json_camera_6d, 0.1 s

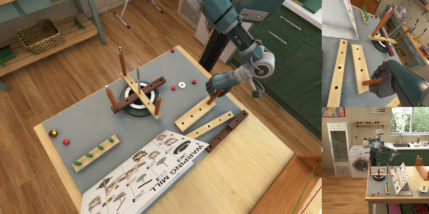R 252 -56 716, 4 42 90, -99 -8 8, 13, tips 16 31 125, 21 58 124, 4 59 125, -13 73 122, -28 75 109. Base. Camera 726, 9 -41 -91
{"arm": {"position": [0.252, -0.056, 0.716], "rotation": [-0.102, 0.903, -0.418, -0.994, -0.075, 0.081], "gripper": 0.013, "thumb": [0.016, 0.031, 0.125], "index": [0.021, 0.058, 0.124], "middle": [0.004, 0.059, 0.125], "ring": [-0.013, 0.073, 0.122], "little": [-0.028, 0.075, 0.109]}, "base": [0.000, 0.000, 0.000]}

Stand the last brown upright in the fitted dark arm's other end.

{"arm": {"position": [0.252, -0.056, 0.716], "rotation": [-0.102, 0.903, -0.418, -0.994, -0.075, 0.081], "gripper": 0.000, "thumb": [0.015, 0.042, 0.121], "index": [0.021, 0.054, 0.123], "middle": [0.005, 0.052, 0.122], "ring": [-0.013, 0.073, 0.122], "little": [-0.028, 0.075, 0.109]}, "base": [0.000, 0.000, 0.000]}
